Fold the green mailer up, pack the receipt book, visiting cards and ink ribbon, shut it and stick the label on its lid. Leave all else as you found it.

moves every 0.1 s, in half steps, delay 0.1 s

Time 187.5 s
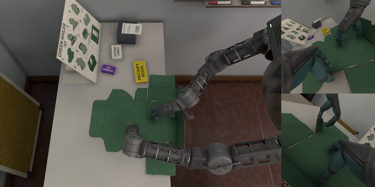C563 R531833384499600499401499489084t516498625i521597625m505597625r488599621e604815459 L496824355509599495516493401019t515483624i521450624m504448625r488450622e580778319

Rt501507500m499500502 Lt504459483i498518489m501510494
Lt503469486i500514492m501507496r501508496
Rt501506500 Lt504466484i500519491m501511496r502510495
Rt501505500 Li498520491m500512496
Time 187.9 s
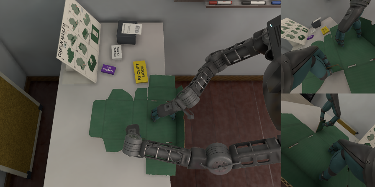C563 R531833384499600499401499489083t516499625i521597625m504597625r488599621e604815459 L496824355509599495515493401000t516467622i520456621m505452622r487449622e580778319

R504524501 L504500501t505464482i498521489m501513495r502509496
R506528503t500504501 L517494502500500503500t506461480r501506497
R506532503t500504501 L531490501500498508500
R507534504t500504501m499502502 L538488499499498516500e537560434
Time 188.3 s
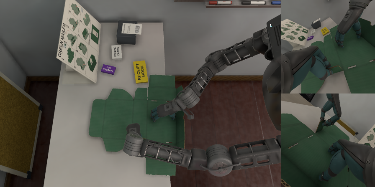C563 R531833384498600499401498489084t516497624i521597625m504596625r488599621e605815459 L498823356507600495515494401000t515469623i520458622m504454624r488451621e581780318

R509536502 L540492501500498521500
Rm499504502 L536494502502498528500r500503498
Rm499505502 L536498502503498532500
Rm499507501 L536500502503500532500
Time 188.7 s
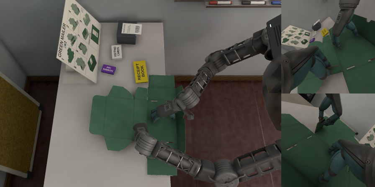C563 R530833383498600499401498489085t514495624i521597625m504593625r488599621e605816459 L502821356490599495517497401000t515469623i520458622m504454624r488451621e589792305

Rm499508501 L537502501502500534500
Rm499509501 L536504502502500534500
Rt502508502m499510502 L538508502502500534500t507461479i497520487m502511493r501502499
L536510502503500532500
